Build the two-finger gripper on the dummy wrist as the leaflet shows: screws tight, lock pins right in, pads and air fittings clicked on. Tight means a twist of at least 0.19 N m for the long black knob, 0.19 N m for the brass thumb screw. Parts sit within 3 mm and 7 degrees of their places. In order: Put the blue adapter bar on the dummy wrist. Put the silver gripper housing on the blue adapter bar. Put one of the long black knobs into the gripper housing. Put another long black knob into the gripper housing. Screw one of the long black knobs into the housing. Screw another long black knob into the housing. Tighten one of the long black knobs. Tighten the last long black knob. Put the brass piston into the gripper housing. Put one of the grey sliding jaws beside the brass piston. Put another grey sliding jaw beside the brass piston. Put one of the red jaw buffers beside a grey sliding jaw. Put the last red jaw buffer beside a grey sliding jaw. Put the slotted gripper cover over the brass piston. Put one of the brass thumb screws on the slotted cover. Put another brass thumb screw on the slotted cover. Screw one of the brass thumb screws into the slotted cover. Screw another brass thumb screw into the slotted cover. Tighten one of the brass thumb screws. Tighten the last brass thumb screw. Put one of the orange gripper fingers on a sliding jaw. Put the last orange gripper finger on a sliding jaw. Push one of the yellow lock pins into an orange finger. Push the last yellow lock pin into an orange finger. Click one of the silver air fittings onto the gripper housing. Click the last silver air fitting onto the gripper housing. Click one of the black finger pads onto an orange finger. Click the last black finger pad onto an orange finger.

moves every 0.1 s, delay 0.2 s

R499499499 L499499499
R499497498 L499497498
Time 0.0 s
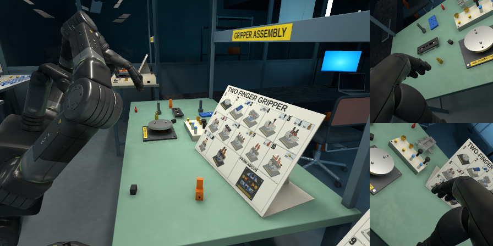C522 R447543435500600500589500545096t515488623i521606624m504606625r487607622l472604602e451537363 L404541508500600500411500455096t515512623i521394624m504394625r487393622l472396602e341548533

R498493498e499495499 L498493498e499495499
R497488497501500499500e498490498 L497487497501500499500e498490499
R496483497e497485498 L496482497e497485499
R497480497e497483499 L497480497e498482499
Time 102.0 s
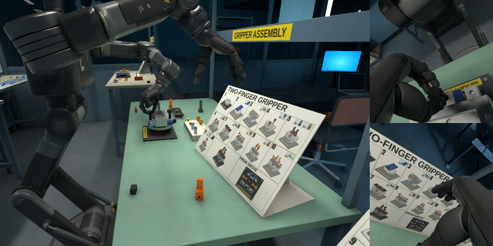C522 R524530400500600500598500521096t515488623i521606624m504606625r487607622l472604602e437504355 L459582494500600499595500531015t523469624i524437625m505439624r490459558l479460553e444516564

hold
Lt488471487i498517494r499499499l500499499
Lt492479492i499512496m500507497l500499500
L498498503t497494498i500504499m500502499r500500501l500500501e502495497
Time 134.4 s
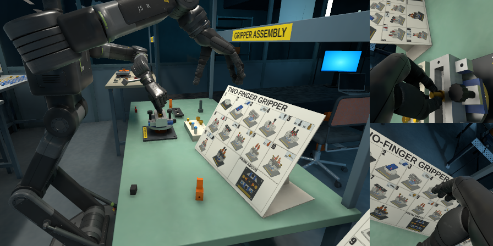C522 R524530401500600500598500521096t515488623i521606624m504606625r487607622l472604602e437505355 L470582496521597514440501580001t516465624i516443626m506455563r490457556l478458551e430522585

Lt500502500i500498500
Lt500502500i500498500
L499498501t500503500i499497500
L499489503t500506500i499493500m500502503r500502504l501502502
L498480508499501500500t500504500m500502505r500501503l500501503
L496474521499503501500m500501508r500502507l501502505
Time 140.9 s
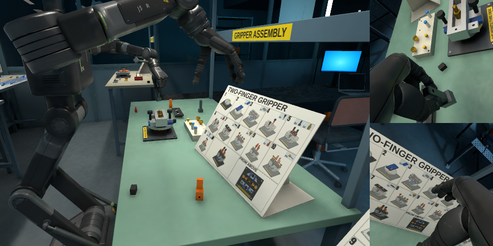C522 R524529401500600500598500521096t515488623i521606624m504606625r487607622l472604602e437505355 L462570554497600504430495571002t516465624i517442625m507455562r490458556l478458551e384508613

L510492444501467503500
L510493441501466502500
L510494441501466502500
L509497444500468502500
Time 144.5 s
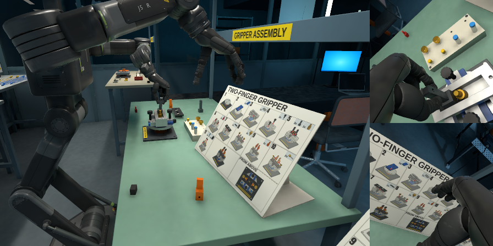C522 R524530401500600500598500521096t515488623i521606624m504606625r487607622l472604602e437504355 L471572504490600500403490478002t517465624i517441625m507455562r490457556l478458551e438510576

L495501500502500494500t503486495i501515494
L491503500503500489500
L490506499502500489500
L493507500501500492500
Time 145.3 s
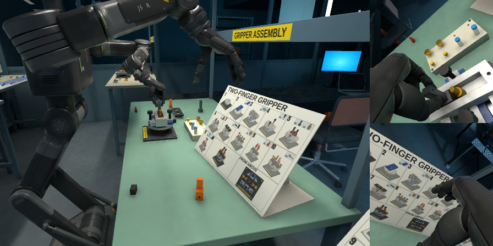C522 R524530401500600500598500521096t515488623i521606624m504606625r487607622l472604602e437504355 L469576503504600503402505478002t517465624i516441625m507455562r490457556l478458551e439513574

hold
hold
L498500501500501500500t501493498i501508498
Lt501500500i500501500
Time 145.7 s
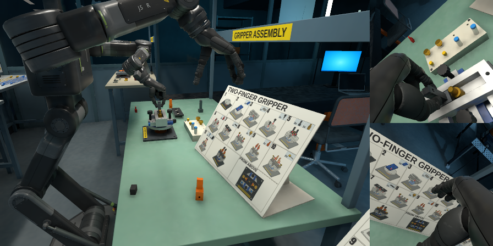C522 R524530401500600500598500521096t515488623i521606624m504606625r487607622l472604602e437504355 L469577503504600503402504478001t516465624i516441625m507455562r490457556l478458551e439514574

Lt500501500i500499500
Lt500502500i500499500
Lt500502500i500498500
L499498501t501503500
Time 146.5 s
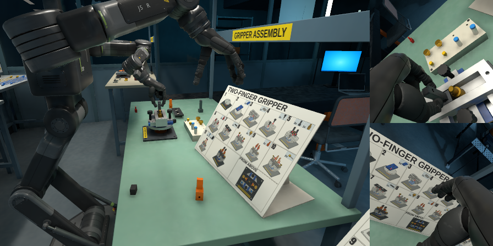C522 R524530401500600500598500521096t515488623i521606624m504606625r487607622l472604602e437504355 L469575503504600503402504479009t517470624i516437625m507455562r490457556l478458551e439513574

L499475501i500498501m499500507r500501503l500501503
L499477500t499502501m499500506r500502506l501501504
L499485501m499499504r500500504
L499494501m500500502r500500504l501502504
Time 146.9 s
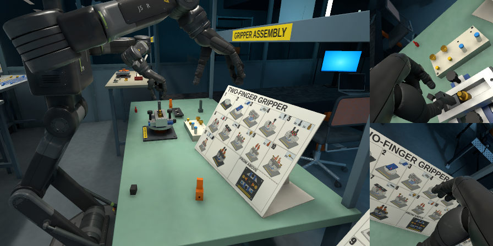C522 R524530400500600500598500521096t515488623i521606624m504606625r487607622l472604602e437504355 L469566503504600503402505479012t516472624i516434625m506456568r490458559l478459554e439507575

Lm500500502r500500502
Lm500500502r500500502l501501503
Lm500500502r500500502
Lm500500502r500500502 B503500500
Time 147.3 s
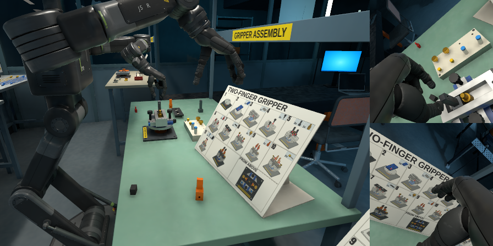C522 R524530401500600500598500521096t515488623i521606624m504606625r487607622l472604602e437504355 L469563503504600503402504479013t516473625i516433626m506456572r490459564l479461558e439506575

Lr500501501l500500501 B514500500
Li499500500 B528500501
Lm500501501 B541499501
B548499501
B549499501
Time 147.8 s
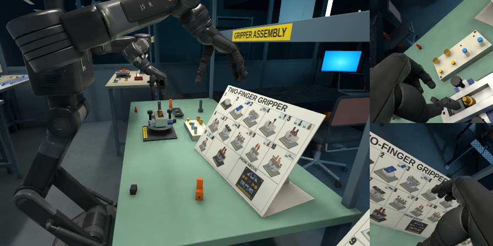C522 R530529402501600500598499521096t515488623i521606624m504606625r487607622l472604602e448504357 L475563504505600504402505479013t516473625i515433626m506456573r490460566l479461560e448506577

B544500501
B533500500
B519500500
hold
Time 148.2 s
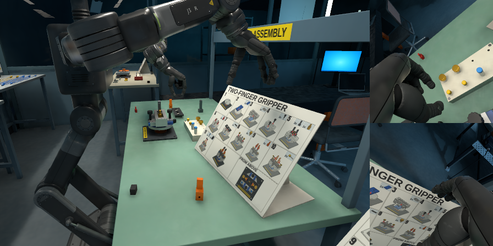C522 R551531406499600500598501521096t515488623i521606624m504606625r487607622l472604602e462504360 L495564508503600503402504479013t516473625i515433626m506457574r490460566l479461560e463506580

hold
hold
hold
hold
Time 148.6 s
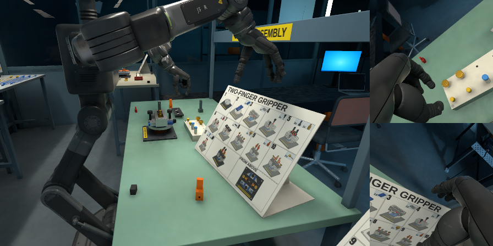C522 R553529407500600500598500521096t515488623i521606624m504606625r487607622l472604602e466504360 L498563509504600503402505479013t516473625i515433626m506457574r490460566l479461560e468505581

L503500502500500500500
hold
hold
hold
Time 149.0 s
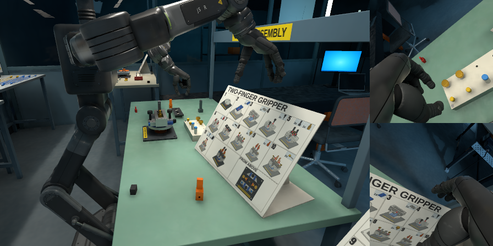C522 R554530407500600500598500521096t515488623i521606624m504606625r487607622l472604602e467504361 L498563509504600503402504479013t516473625i515433626m506457574r490460566l479461560e467506581

R498498501 L502496511500503500500
L508494523500507500500t499502500i500498500
L514495538499514500500
L516498546499521501500
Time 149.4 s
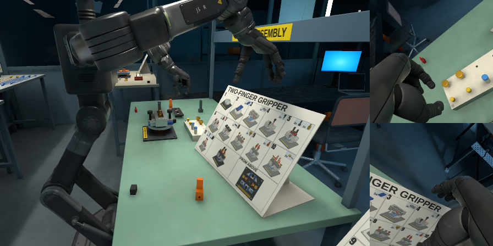C522 R553530407500600500598500521096t515488623i521606624m504606625r487607622l472604602e467504361 L498563510504600504402505480013t516473625i515433626m506457574r490460566l479461560e467505582

L518501552499525501500e447499552
L519503555499528501500
L520504555499528501500
L520505555499528501500
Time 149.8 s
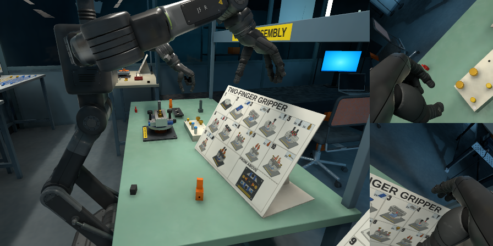C522 R554529407500600500598500521096t515488623i521606624m504606625r487607622l472604602e467503361 L506562529503600502400503509016t515475625i515431626m506457574r490460566l479461560e445504605

Re499500500 L520504552499526500500e470496516
L518503549500525500500
L518504548500524500500
L517506547500524500500
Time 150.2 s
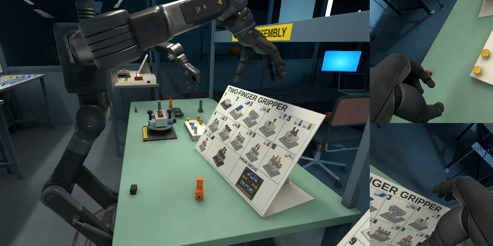C522 R554530407500600500598500521096t515488623i521606624m504606625r487607622l472604602e467503361 L512564547502600500409502541016t515475625i515431626m506457574r490460566l479461560e433504612

L518511548500525501500
L517517547500527501500
L516524544500528500500
L513533537500527500500
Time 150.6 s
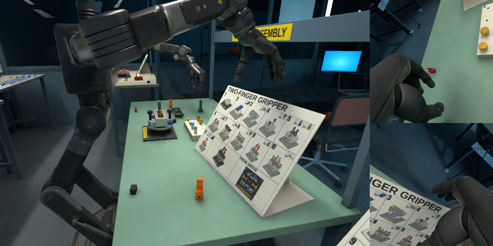C522 R554530407500600500598500521096t515488623i521606624m504606625r487607622l472604602e467503361 L519567566501600500426501567016t515475625i515431626m506457574r490460566l479461560e431507613

L510536526500523500500
L505535515501517500500
L502526507501510499500
L499514503501505500500
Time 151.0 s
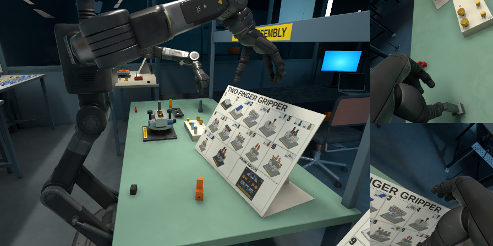C522 R554530407500600500598500521096t515488623i521606624m504606625r487607622l472604602e467503361 L525579581500600499454501589016t515475625i515431626m506457574r490460566l479461560e441517607

hold
hold
L499500500
Re503504502
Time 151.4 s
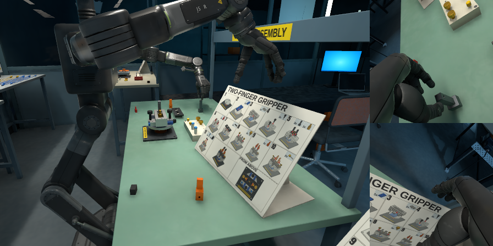C522 R554530407500600500598500521096t515488623i521606624m504606625r487607622l472604602e466503361 L525586583500600499463500593016t515475625i515431626m506457574r490460566l479461560e445522604

L500508501500501499500
L500517501500502499500
L501520501501503499500
L501520501t500497500i500502500
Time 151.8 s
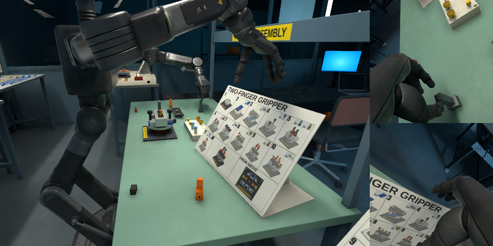C522 R554530407500600500598500521096t515488623i521606624m504606625r487607622l472604602e467505361 L526587583500600500463500593016t515475625i515431626m506457574r490460566l479461560e445523604

L500515501t500496499i500503499
L499511500t501491498i501508498m500500499r500500499l500500499
L499505500t500497500i500503500m500499500r500500501l501500500
Lt500496499i500504499r500500499l500500499
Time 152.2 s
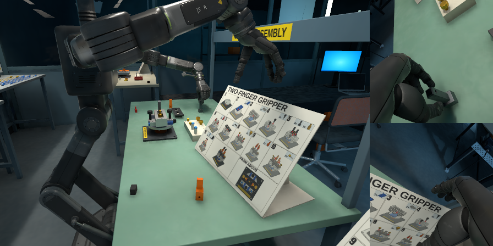C522 R554530407500600500598500521096t515488623i521606624m504606625r487607622l472604602e467504361 L526596583500600500466500594011t515472624i515434625m506457574r490460566l479461560e447528601

Lt501491498i501508498m500500497r500500497l500500498
Lt500500501i500501501m500500501r500499500l500500501
Lt500504501i500497501r500500501l500500501
Lt500498500i500501500m500500501r500500501l500500501
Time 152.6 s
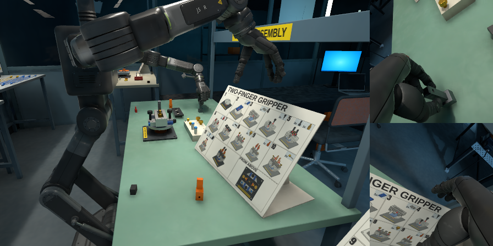C522 R554530407500600500598500521096t515488623i521606624m504606625r487607622l472604602e467504361 L526597583501600501465500594004t515467623i516439624m506456573r490460565l479461559e447528601

Lt501487496i501511496m500500497r500500497l501500498
Lt501482495i502516495
Lm500500497r500500497l501499497
Lm500500497r500500497
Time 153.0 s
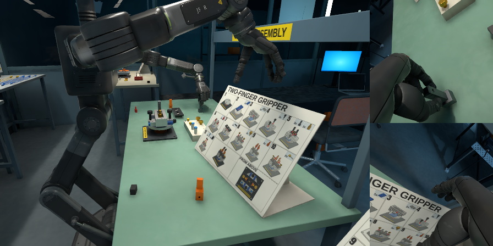C522 R554530407500600500598500521096t515488623i521606624m504606625r487607622l472604602e467504361 L526597583501600501465500594002t515466624i516440624m506456573r490460565l478461559e447528601

L499497501m500500497l501500497
L499494501m500500497r500500497l500500498
L499489500t502486495m500500497l500500498
L499483500m500500497r500499497l500500498
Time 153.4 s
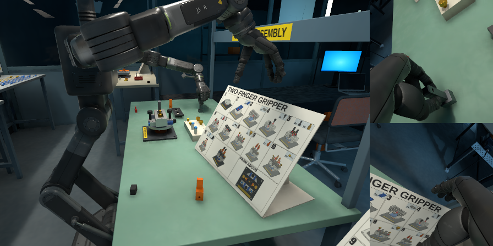C522 R554530407500600500598500521096t515488623i521606624m504606625r487607622l472604602e467504361 L526597583500600501465500594001t515464624i516441625m507456569r490460561l479461555e447528601

L499477500
L499473500m500500497r500499498l500499498
L499479500e500488503
hold
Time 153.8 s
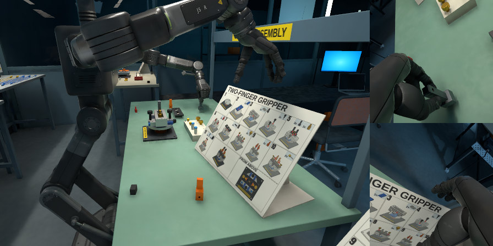C522 R554530407500600500598500521096t515488623i521606624m504606625r487607622l472604602e467504361 L526592583501600501465500594001t515464624i516441625m507456566r490459558l479461553e446526602

Lm500499499r499499499l500499499
hold
L499498500
hold
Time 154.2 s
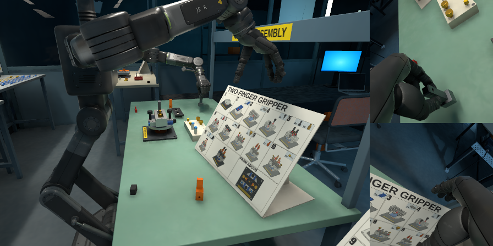C522 R554530407500600500598500521096t515488623i521606624m504606625r487607622l472604602e467504361 L526587583501600501465500594001t515464624i516441625m507456563r490458556l478459551e446523603

hold
hold
L499498499
hold
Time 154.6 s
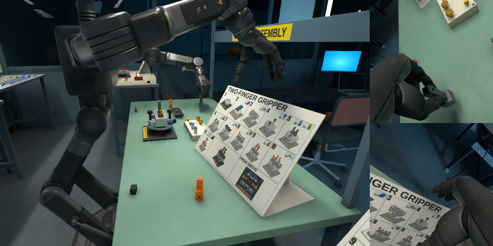C522 R554530407500600500598500521096t515488623i521606624m504606625r487607622l472604602e467504361 L526587583501600501465500594001t515464624i516441625m507455563r490458556l478459551e446523603

hold
hold
L497485498499503500500
L495472494499507500500
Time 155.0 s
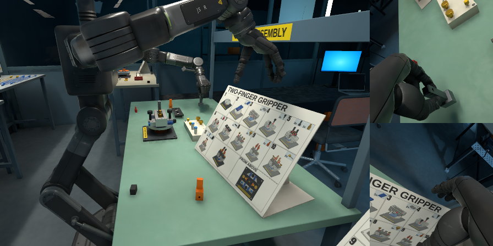C522 R554530407500600500598500521096t515488623i521606624m504606625r487607622l472604602e467504361 L526586583500600501465500594001t515464624i516441625m507455563r490458556l478459551e446523603

L490460485498513499500
L483459474498519500500
L477461463498522500500e500484502
L473467455498524500500e500486501
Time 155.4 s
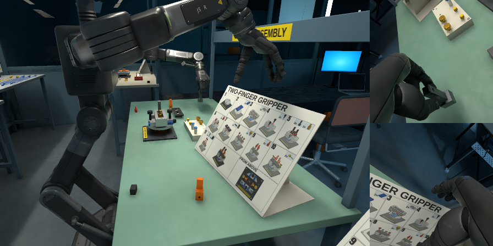C522 R554530407500600500598500521096t515488623i521606624m504606625r487607622l472604602e467504361 L524576579501600499477502597001t515464624i516441625m507455563r490458556l478459551e446520604

L470474452497524500500e501490500
L469479450497524501500e504496497
L470481449497524501500e510496493
L469483448497525501500e513497490
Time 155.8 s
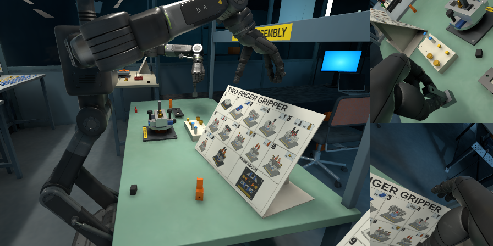C522 R554530407500600500598500521096t515488623i521606624m504606625r487607622l472604602e467504361 L514564562501600496509504600001t515464624i516441625m507455563r490458556l478459551e445514605

L469482448497525501500e515495488
L469482448497524502500e519495484
L469483448497524502500e520497482
L469482449497523502500e522495479
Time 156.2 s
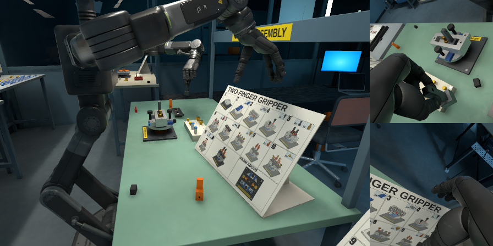C522 R554530407500600500598500521096t515488623i521606624m504606625r487607622l472604602e467504361 L503558541498600493541507591001t515464624i516441625m507455563r490458556l478459551e449513602

L469483449497524502500
L469484449498524502500
L469486449498524502500
L469492449498523502500e528498460
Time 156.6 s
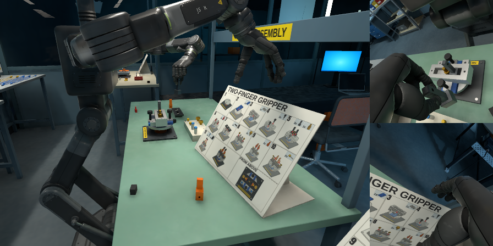C522 R554530407500600500598500521096t515488623i521606624m504606625r487607622l472604602e467504361 L490551517492599491571512570001t515464624i516440625m507455563r490458556l478459551e461511591

L470504450498524503500e527504456
L472517454498524502500e525510453
L478532464498523503500e519521457
L485541476499520502500e513523464
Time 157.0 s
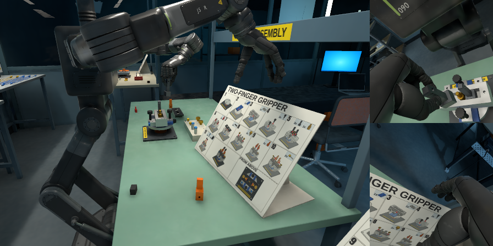C522 R554530407500600500598500521096t515488623i521606624m504606625r487607622l472604602e467505361 L479552497486599493589515543001t515464624i516440625m507455563r490458556l478459551e471512574

L492542488499516502500
L495535495499511501500
L497519500500506500500
L498507501
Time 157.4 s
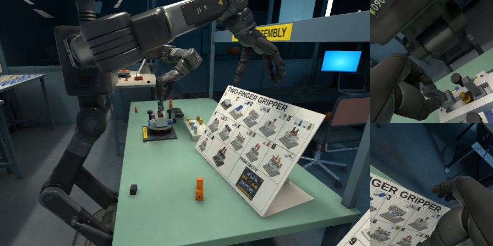C522 R554530407500600500598500521096t515488623i521606624m504606625r487607622l472604602e467504361 L475566490482598495596518522001t515464624i516440625m507455563r490458556l478459551e475519564

hold
hold
hold
hold
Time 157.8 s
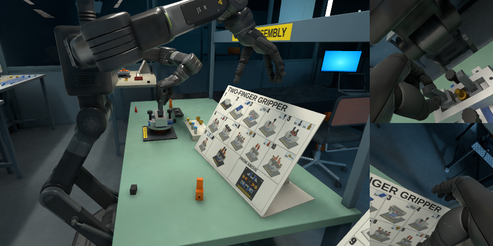C522 R554530407500600500598500521096t515488623i521606624m504606625r487607622l472604602e467504361 L475570490482598496596518519001t515464624i516440625m507455563r490458556l478459551e475522562

hold
L499499502
Lt500487495i502514494r500499499
hold
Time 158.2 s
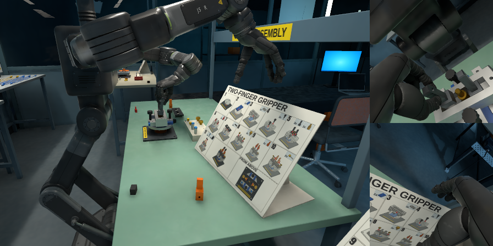C522 R554530407500600500598500521096t515488623i521606624m504606625r487607622l472604602e467504361 L475570490482598496596518519001t515464624i516440625m507455563r490458556l478459551e475522562

hold
hold
L498498501500497500500
L497499501501495500500t502485495i502513496
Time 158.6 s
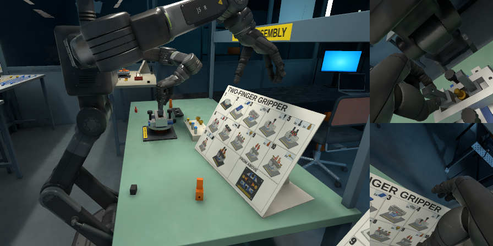C522 R554530407500600500598500521096t515488623i521606624m504606625r487607622l472604602e467504361 L475570491482598496596518519002t514465624i516441624m507455563r490457556l478459551e475522562

L498500501
L498501501
L499502501
L499503501
